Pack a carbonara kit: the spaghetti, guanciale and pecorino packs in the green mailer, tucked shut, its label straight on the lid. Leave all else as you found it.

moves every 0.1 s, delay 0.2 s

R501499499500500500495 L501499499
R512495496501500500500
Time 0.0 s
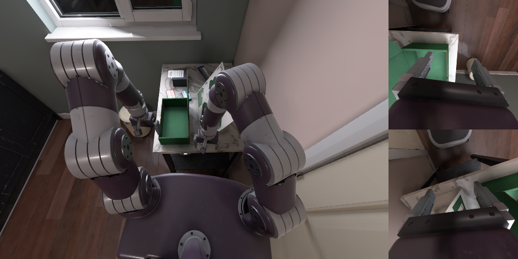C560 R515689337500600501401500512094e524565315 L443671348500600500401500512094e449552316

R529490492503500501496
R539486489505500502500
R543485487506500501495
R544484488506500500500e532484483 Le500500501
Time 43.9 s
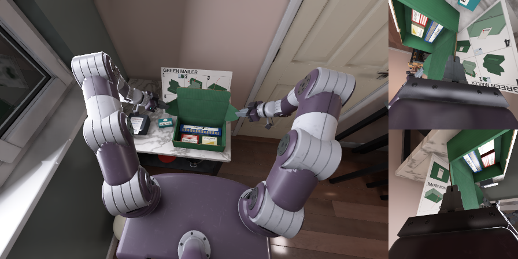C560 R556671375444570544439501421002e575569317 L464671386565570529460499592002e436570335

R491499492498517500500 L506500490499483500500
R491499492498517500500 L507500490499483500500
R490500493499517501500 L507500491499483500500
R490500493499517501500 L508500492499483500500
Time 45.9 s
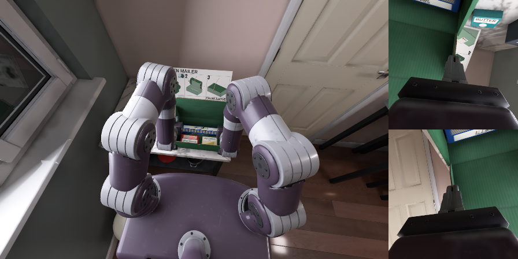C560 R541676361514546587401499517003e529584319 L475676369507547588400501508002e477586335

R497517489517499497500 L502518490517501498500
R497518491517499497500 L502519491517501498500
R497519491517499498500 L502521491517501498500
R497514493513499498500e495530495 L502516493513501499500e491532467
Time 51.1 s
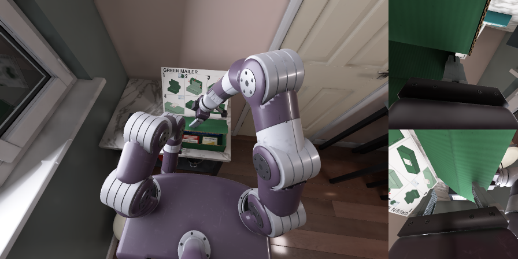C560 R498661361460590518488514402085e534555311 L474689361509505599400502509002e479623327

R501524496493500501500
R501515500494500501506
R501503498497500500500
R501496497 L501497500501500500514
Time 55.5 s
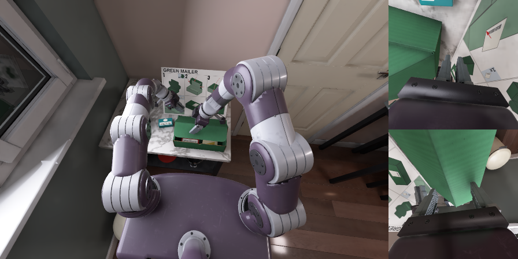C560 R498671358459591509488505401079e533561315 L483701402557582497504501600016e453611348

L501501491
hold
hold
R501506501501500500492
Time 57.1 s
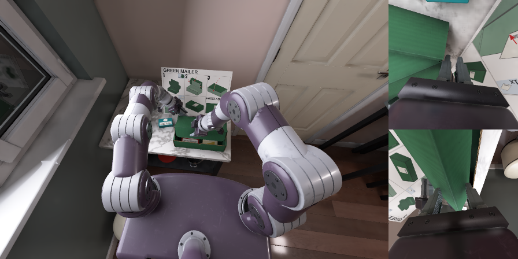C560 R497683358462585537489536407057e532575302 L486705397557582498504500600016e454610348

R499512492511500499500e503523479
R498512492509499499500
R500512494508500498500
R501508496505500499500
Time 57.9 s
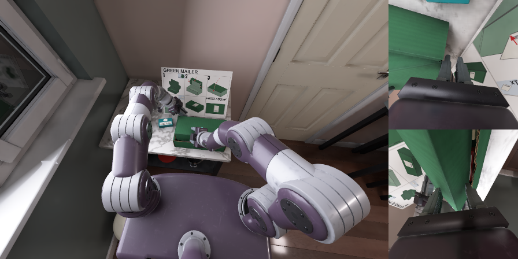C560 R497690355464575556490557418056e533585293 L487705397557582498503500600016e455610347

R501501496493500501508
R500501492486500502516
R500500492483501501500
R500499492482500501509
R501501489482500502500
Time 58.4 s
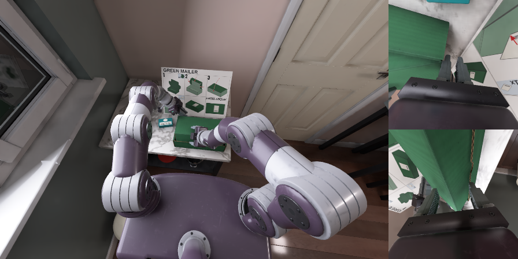C560 R497690353463580546489546412072e531581299 L486705397557582498503500600016e454610348

R500502488483500502504 L499496499
R500507487486500501500 L490481504500499499500
R500510488489500501500 L480466508500497498500
R500513490493500501500 L470463498501494496500
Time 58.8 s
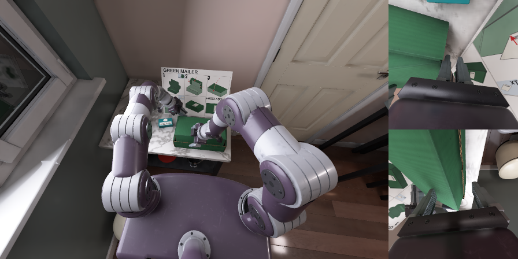C560 R497690350461588528488525404086e529575309 L486705397557582498503500600016e454610347

R500515493 L464468485501491494500
R500514495 L461472479501490493500
R501512496 L460475478502490493500
R501511497 L458480478505492495500
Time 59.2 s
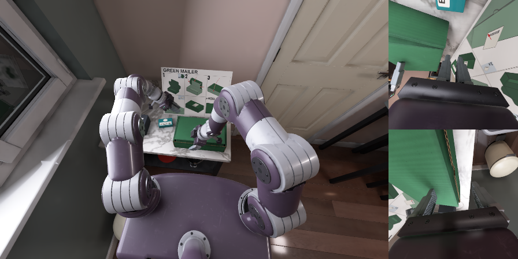C560 R496695347460590518488515402085e528578315 L474691396562579504494499600016e445597344

R501510498 L457485477509493498500
R501506498 L459492477513496501500
L463498478515498503503
R501504497498500500500 L467503482516500505500
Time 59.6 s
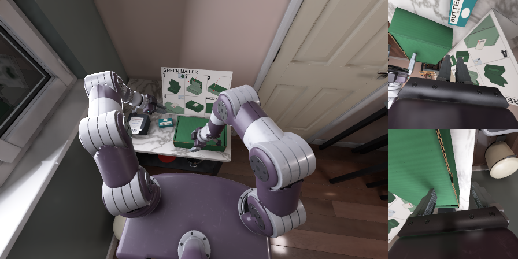C560 R496700347460590519488515402085e528582316 L454682387565572522480488597016e430584333

L470505483517501506503
L472506484517500507500
L473506484517500507500
L474505484516501507500
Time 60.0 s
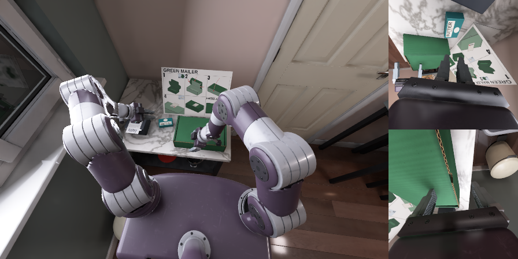C560 R496700347460590519488516402085e528582316 L441683380561569538481466592020e424583327

L473505484516501507500
L473505484517501507500
L473504484517501507503
L474504484517500506500
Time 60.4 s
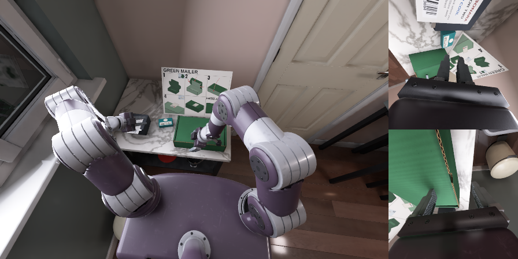C560 R496700348460590519488516402085e528582316 L428686373554562557487440579020e414588316

L474504484517500506500
L474504484517501507500
L474504483517501507503
L474504483516500506500
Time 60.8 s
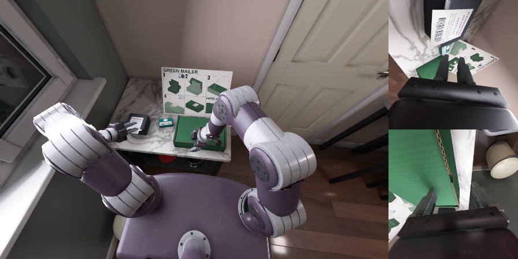C560 R497700348460590519488516402085e528582316 L416688366550550571494420560023e406596308

L476504484515500506500
L485502490510500504500
hold
hold
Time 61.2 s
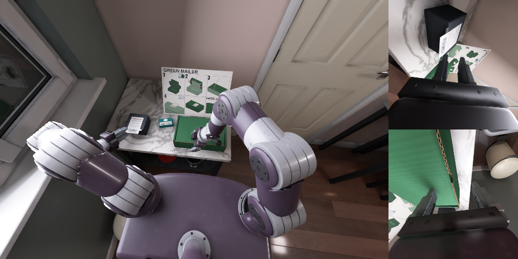C560 R497700348460590519488516402085e528582316 L405690359547537581502409540026e400605300

hold
hold
hold
L501499500
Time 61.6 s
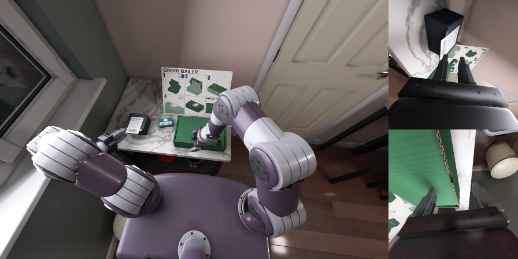C560 R497700348460590519488516402085e528582316 L404690359546536581502408539026e400605300

L502499501
hold
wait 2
R506487504498500499490 L501506500507501499500
R513472511498500498465 L501512500514503499500
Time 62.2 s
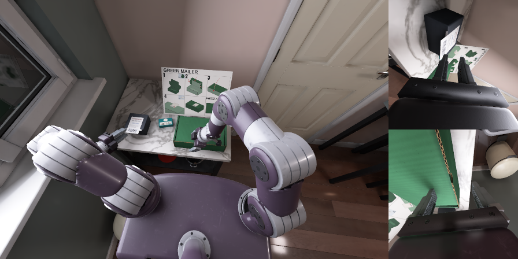C560 R497700348460590519488516402085e528582316 L405690359546536581502408539026e400605301

R522470522499501496500 L500514500517503499500
R529478530500501494474 L501514499517503499500
R533482534500501493500 L502514499517503499500
R534483535501501493476 L503513500516503498500
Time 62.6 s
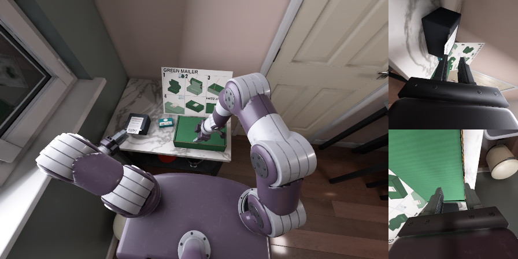C560 R504690354464592518488515402036e532573318 L405695359550519584502402521026e398617299

R534483535501501493500 L507509505512501499500
R531484532501501494500 L510504512506500500500
R521490520501501496500 L511500516
R508496506 L511499515
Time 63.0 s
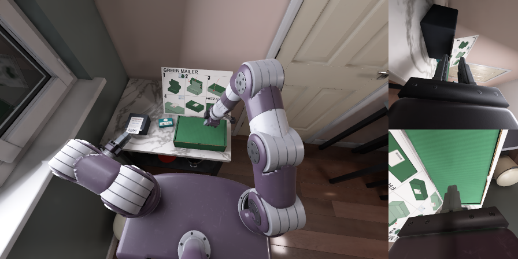C560 R518683369474595519489517402000e539568324 L407700361554501584500400501026e399635299

L507499508
hold
R501499499
L501499499501500500474
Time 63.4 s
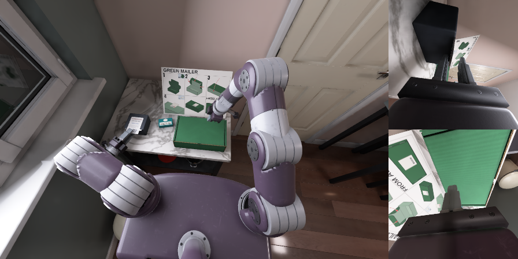C560 R521681372476595520488517402000e540567324 L410700366554500584500400500026e401636303

hold
L501499500500500500500
L500497500
L501496498
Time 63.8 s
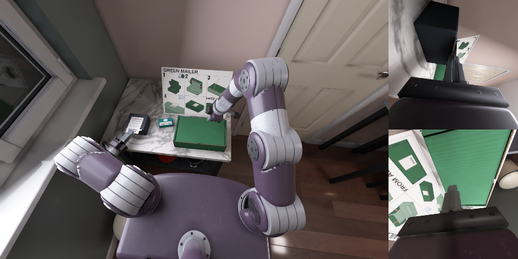C560 R521681373476595520488517402000e541567324 L410700366554500584500400500000e401637303

L500485495497500500500
L501473493494500501500
L509463494491500501500
Re500500499 L521461495491500501500e511443501
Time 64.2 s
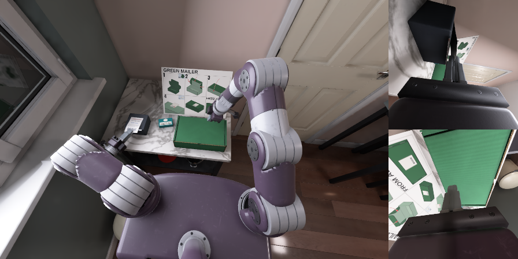C560 R521681373476595520488517402000e541567324 L410695365553504585501400505000e400628303

L538474495494501501500
L551489495
L556497495499501500500
L556499495
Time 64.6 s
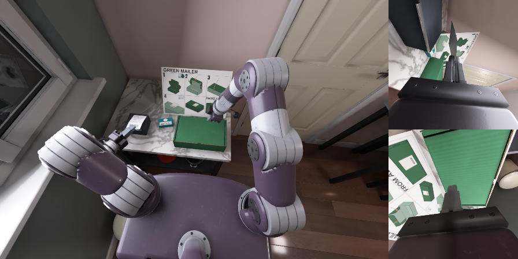C560 R521681373476595520488517402000e540567324 L424684364552513584502401514000e407609305

L557500494
L557500494
L558499494
L557499494500500499500e536501522
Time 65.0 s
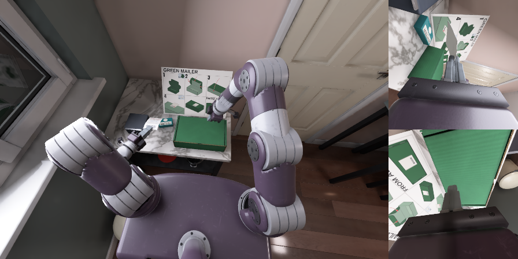C560 R521681373476595520488517402000e540567324 L447684362553514584502401515000e419607310

Re500500500 L557499494499500499500e542502525
L557500494e550503527
L558500494e560505524
L557500494500500500500e569504516
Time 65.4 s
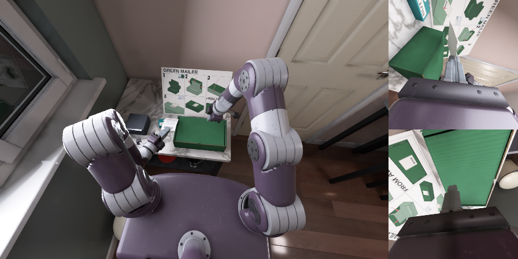C560 R521681373476595520488517402000e540567324 L468684360552515584501401516000e431607318

L558500493e576503506
L557499493e577500494
L557499493500500500500e573498481
L553499493
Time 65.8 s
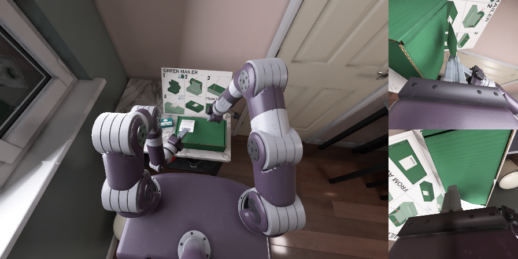C560 R521682372476595520488517402000e540568324 L495685358552515584502401517000e468609323

L533499494
L512499497
hold
hold
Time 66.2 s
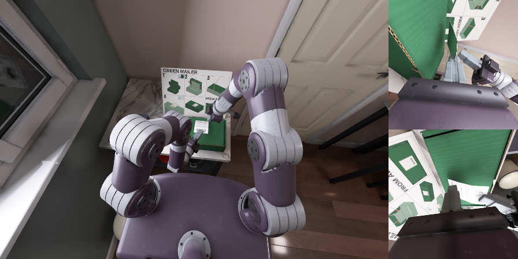C560 R520682373476595520488517402000e539568325 L509685356552515584502401517000e484608316

hold
hold
L500499498
hold
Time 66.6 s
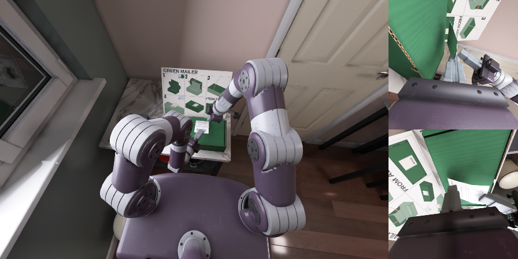C560 R521682373476595520488517402000e540568324 L509685356552515584502401517000e485608316

R500499499
hold
hold
R487512503 L499512498
R474524508 L498524498500499500500
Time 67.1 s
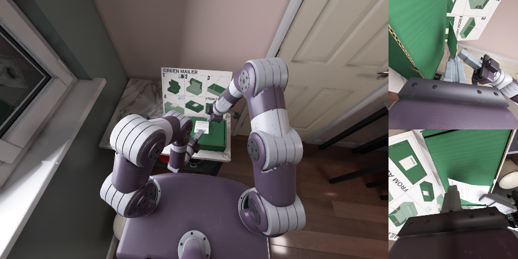C560 R521682373476595520488517402000e540568324 L509685356552515584502401517000e485608316

R472527509 L498524499
R478524507 L499517499
R487520504 L499509498
R495516501
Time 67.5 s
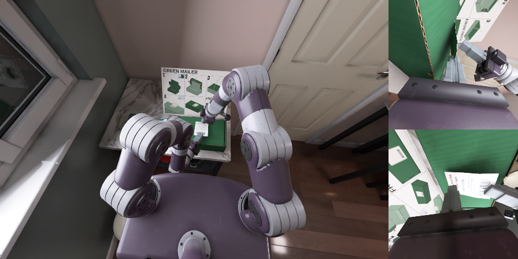C560 R512691375476595519488517402000e534576328 L509694356551515584502401517000e485616316

R499512499
R500509499
hold
L500500499500500500513
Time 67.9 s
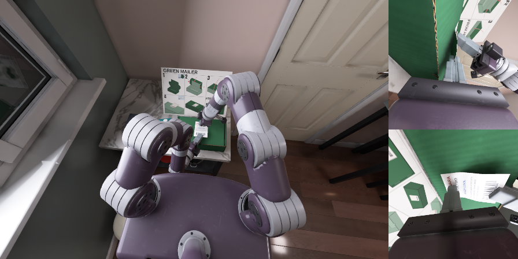C560 R509698377476595520488517402000e532583331 L508695356551515584502401517000e485618316

R500503500 L500499499
L500497499
hold
L500499499
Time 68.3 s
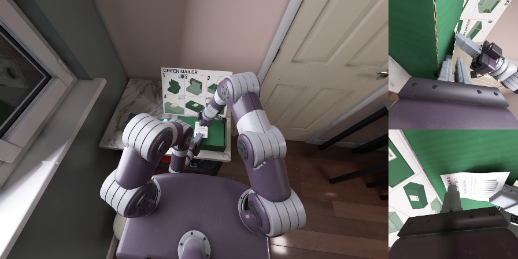C560 R509698377476595520488517402000e532583331 L509695356551515584502401517013e485618317

L496498493
L493496487
L491495485
R500502500 L489495488500501500506
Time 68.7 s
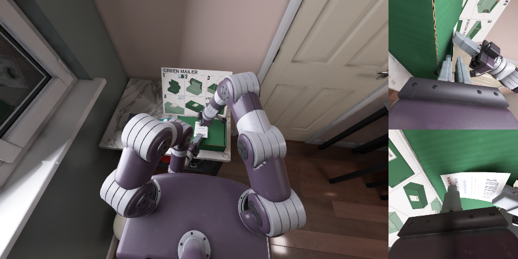C560 R509698377476595520488517402000e532583331 L507694354551516584502401517013e485618316

R500495500 L480491497497506501500
R500489497 L470486506495511502507
R497490481500499500500 L464482508494514502500
R495495465 L463481507495515502507
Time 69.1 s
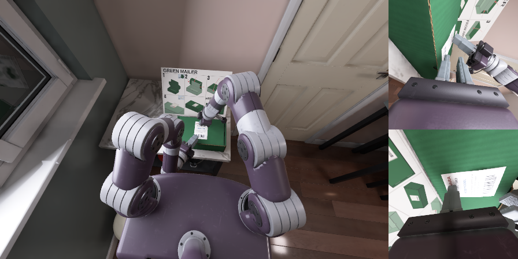C560 R509696376476595520488517402000e531581330 L498690351557520579505402521027e469612321

R497501471 L463481507495515503500
R501507487 L463481507494515504506
R502510497 L463482509494515504500
R502509499 L466485509494514503500
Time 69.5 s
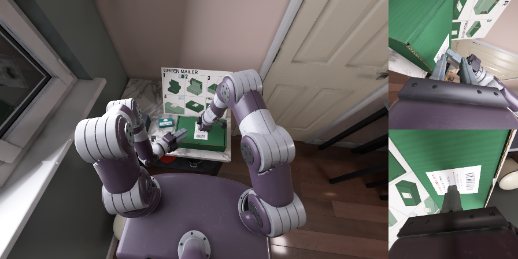C560 R508697367476595520489518402000e531579327 L484682355572529564514405527040e440597324

R501505499 L478491505496509502500
R501502498 L492496501
R501496499
R501490496
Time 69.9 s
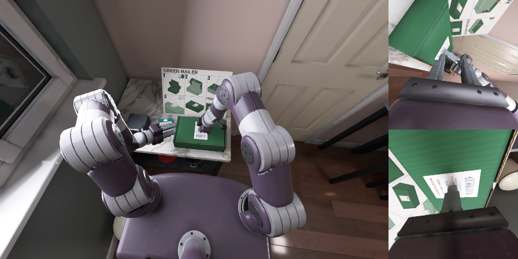C560 R509699367476595520489518402000e531580327 L474678357578534552520407530040e431590322

R499489481
R497494466
R498502473
R500508489
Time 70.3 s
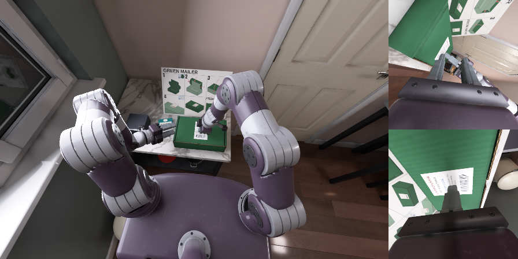C560 R508695359476595520489518402000e530576321 L474678357578534552520407530040e431590321

R501510498 L501500501
R501509500
R501505499
R501500498500500499510
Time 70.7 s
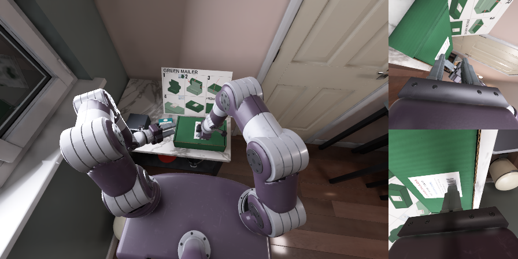C560 R507699357476595519489517402000e530579321 L474678358578534552520407530040e431590322

R506485498500500500507
R514471497500500501507
R526466498500500502500
R537471497500500503514
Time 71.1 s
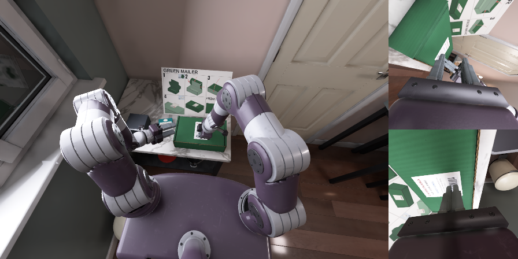C560 R510693357476595520489518402015e532573319 L474678358578534552520407530040e431590321

R542476497500499504500
R543477497500499504512e535484489
R542477497500499503500
R539477497500500503500
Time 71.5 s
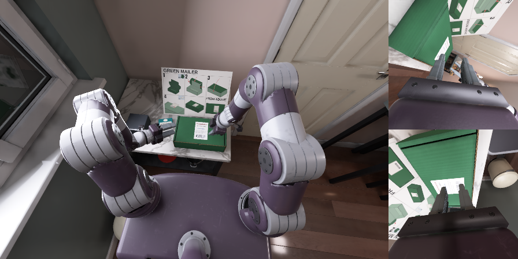C560 R524682357471594520489518402040e542565318 L474678358578534552520407530040e431590322

R525485497
R510495498
hold
hold
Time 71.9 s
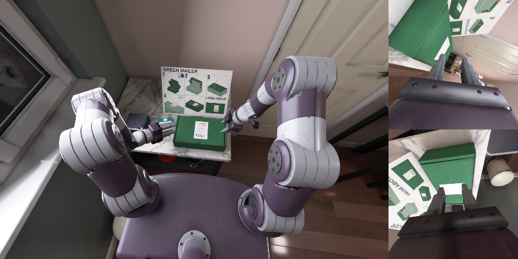C560 R537674356468592520489517402041e554558313 L473677358578534552520407530040e430588321

hold
hold
hold
hold
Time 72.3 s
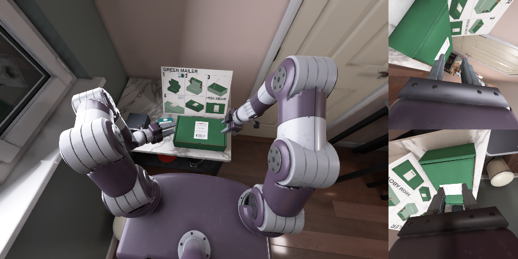C560 R537674356468593520489517402041e554558313 L474677358578534552520407530040e431588321

hold
hold
hold
hold
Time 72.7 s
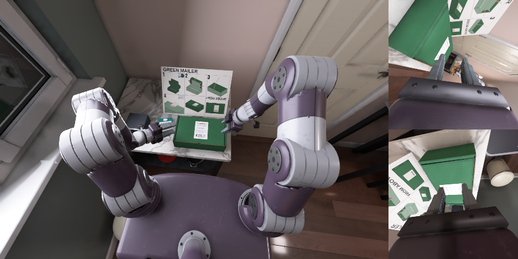C560 R537674356468593520489517402041e554558313 L474677358578534552520407530040e431588321

hold
hold
hold
hold
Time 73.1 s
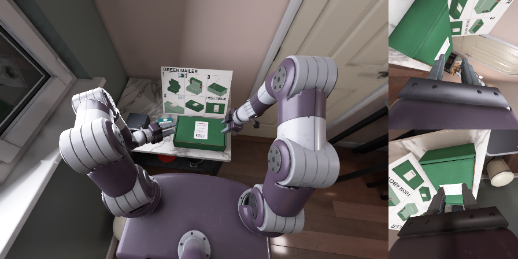C560 R537674356468593520489517402041e554558313 L474677358578534552520407530040e431588321

done
